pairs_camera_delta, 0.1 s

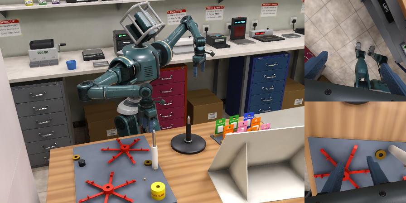R -24 135 1492, 3 90 43, 53 35 -77, 48. L 317 -197 1970, 3 91 42, -53 37 -76, 110. Base. Camera 907, -3 -91 -42

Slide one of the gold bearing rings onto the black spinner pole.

R: position x=-53 y=+17 z=-6 rotation rx=-0.1 ry=-0.2 rz=-0.1 grip=+3 | L: position x=+0 y=+0 z=+0 rotation rx=+0.0 ry=+0.0 rz=+0.0 | base forward=+0 left=+0 turn_left=+0.0
